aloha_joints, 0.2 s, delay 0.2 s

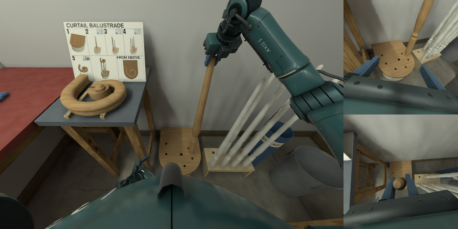R joints 80 27 -50 83 -124 100 32, 616 -164 830, 49 7 -87, 15 -99 0, 27. L joints -4 30 -48 89 -55 -9 -102, 386 93 360, 72 -50 -48, -57 -82 -1, 110. Torso joints 299. Base. Head 0 46. Camera 111 0 1038, 70 0 -72, 0 -100 0
[-0.071, 0.531, -0.832, 1.545, -0.968, -0.152, -1.783, 1.00, 1.404, 0.467, -0.871, 1.444, -2.164, 1.738, 0.565, 0.24, 0.299, 0.000, 0.000, 0.000, 0.000, 0.798]

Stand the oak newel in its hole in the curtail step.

[-0.074, 0.529, -0.827, 1.544, -0.972, -0.149, -1.782, 1.00, 1.397, 0.382, -0.907, 1.430, -2.179, 1.700, 0.572, 0.00, 0.299, 0.000, 0.000, 0.000, 0.000, 0.798]
